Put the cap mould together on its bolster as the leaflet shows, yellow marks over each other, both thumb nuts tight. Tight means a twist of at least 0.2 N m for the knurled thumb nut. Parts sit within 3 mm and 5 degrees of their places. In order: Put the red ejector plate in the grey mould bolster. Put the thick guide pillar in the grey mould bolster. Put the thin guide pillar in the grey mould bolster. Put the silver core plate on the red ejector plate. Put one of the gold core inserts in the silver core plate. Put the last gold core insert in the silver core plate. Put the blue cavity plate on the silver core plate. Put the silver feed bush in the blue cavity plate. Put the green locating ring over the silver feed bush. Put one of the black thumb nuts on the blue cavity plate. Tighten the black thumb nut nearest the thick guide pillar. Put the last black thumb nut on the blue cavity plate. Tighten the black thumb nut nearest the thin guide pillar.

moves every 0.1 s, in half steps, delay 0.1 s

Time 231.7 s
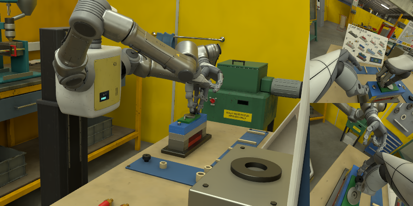C514 R541583589499600500559500581017t516533634i525568635m506566635r488546560e455502536 L555570618465558426410500543030t513482634i516417635m507453580r489457571e560583742

Rt500519494
Rt500519494
Rt500515495i499492498m500493497
R498498502500496500500t500506498i500497499m500497499
R498498502500492500500t500499500i500501500m500501500
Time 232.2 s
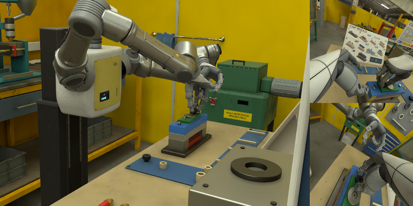C514 R541583589500600500560500580017t516534634i526568635m506566635r488546560e454502536 L555570618465558426410500543030t513482634i516417635m507453580r489457571e560583742

R500496500500474500500
R498494500500452500500m500501500
R498496500500424500500t500499500i500501500m500501500
R498498502500400500500t500498500i500502500m500502500
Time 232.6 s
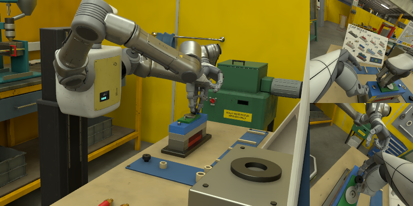C514 R541582589500600500543500590021t515532634i526570635m506568635r488546560e457506535 L555570618465558426410500543030t513482634i516417635m507453580r489457571e560583742

R500500502500386500500t499494500i500506500m500508500r500499503
R500500502500384500500i500507500m500509499r501498506
R500500502500384500500i500504500m501506500r501497507e600526557
R498498502498384502500m501501500r501498507
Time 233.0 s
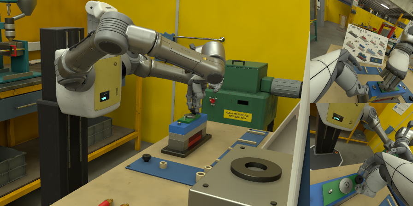C514 R541582589501600501467499594032t515527634i526575635m506575635r489545563e474515539 L556570618465558426409500543030t513482634i516417635m507453580r489457571e560583742

R497498504496384501500r500499505
R499500504496384501500r500500504
R500500502498384502500e557496569
R498498502498384502500e538470571
